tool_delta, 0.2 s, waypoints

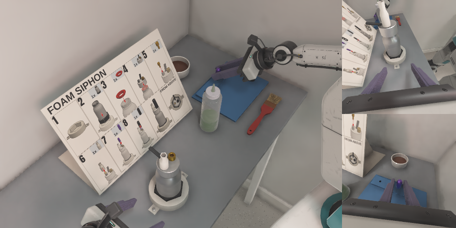R 159 858 880, -70 64 33, 42 0 91, 31. L -72 845 353, 47 69 55, 76 0 -65, 86. Base. Camera 909, -1 78 63, 100 1 0

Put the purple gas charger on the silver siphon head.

R500500500500500500469
